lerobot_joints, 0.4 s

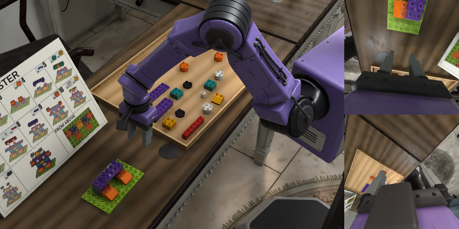R joints 135 30 46 60 91 118 -172, 594 -303 302, 0 0 -100, -52 -85 0, 94. L joints 160 20 -22 118 -6 -43 -81, 402 425 74, 0 1 -100, 98 21 0, 41. Torso joints 641. Camera -311 977 1069, 51 -49 -71, -69 -73 0
{"right_j1.pos": 134.5, "right_j2.pos": 30.3, "right_j3.pos": 45.9, "right_j4.pos": 59.6, "right_j5.pos": 90.6, "right_j6.pos": 117.8, "right_j7.pos": -171.8, "right_grip.pos": 100, "left_j1.pos": 160.0, "left_j2.pos": 20.3, "left_j3.pos": -22.3, "left_j4.pos": 117.6, "left_j5.pos": -6.3, "left_j6.pos": -42.8, "left_j7.pos": -80.9, "left_grip.pos": 44, "t1.pos": 640.8}

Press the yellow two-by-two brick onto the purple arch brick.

{"right_j1.pos": 134.5, "right_j2.pos": 30.3, "right_j3.pos": 45.9, "right_j4.pos": 59.6, "right_j5.pos": 90.6, "right_j6.pos": 117.8, "right_j7.pos": -171.8, "right_grip.pos": 100, "left_j1.pos": 156.3, "left_j2.pos": 9.7, "left_j3.pos": -6.8, "left_j4.pos": 122.5, "left_j5.pos": -1.6, "left_j6.pos": -38.2, "left_j7.pos": -70.1, "left_grip.pos": 44, "t1.pos": 640.8}
